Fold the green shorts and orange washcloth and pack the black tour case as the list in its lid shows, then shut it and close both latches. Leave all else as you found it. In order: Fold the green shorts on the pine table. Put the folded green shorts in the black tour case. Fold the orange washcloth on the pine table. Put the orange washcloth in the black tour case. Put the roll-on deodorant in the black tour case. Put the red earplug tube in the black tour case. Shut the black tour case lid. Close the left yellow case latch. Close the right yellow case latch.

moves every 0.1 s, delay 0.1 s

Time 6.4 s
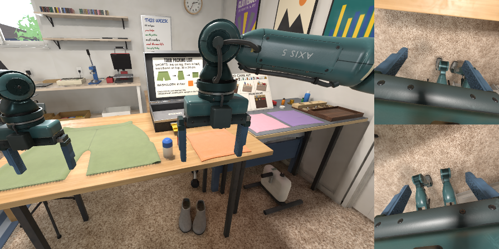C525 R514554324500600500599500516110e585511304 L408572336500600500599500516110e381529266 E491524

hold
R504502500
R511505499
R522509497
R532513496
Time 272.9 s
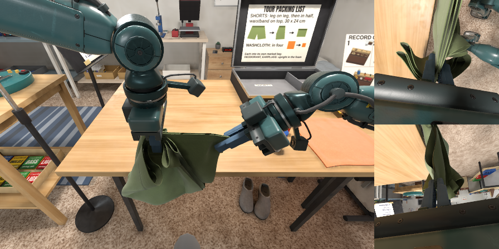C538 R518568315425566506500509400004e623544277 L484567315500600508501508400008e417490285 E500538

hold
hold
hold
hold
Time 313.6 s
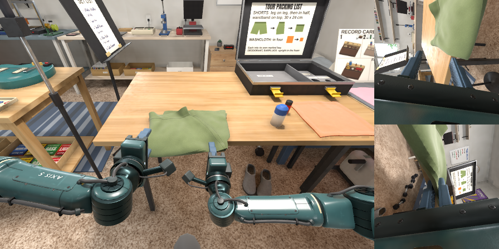C538 R522603351500500600500400500009e594586287 L471584339504529596488595472055e394558291 E500538

L496493509497510513500
L496494511497510512500
L496495513497510512500
L496495514496510512500
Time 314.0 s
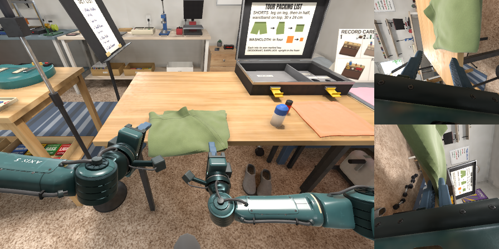C538 R522603351500500600500400500009e594586287 L469581342512535593466590471055e388550287 E500538

L497496515496510513500
L497497515497510513500
L497498516497510513500
L497498516496510512500
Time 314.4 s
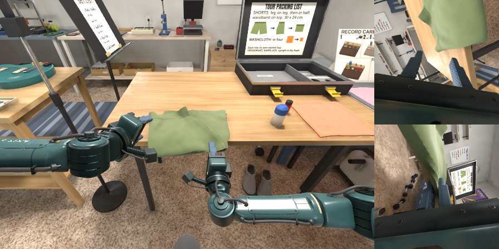C538 R522603351500500600500400500009e594586287 L467579349519543588446580473055e385543284 E500538

L497498516496510512500
L496499516497510512500
L496500517497510512500e503482501
L497500517497510512500e505482503
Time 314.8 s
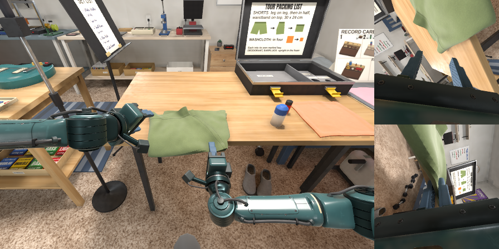C538 R522603351500500600500400500009e594586287 L466578356523551583429567478055e384537284 E500538

L497501517496510513500
L496503516495509513500
L496505517494508513500
L497507518494508513500
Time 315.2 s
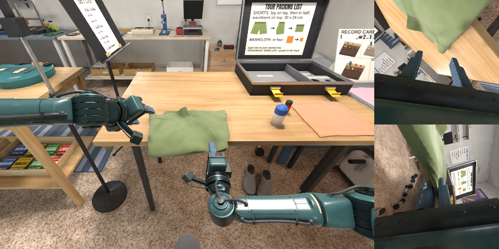C538 R522603351500500600500400500009e594586287 L464579363524561576415551486055e387530285 E500538

L496510520494508513500
L496512521494508512500
L496514522493508513500
L497514522494507513500
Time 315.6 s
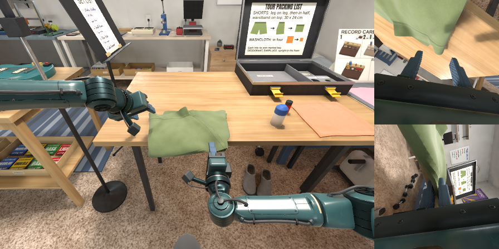C538 R522603351500500600500400500009e594586288 L462583371520572567406533493055e394525291 E500538

L497511518495506510500
L498508512496504507500
L499504506
L500502501500501501500
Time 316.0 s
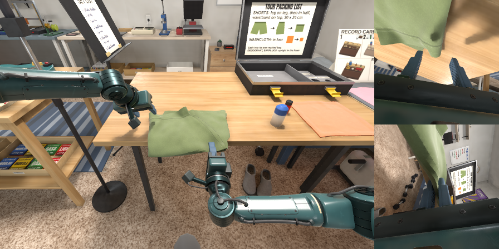C538 R522603351500500600500400500009e594586287 L461588379514579559402518499055e401524296 E500538

L499500500
hold
hold
L500502502
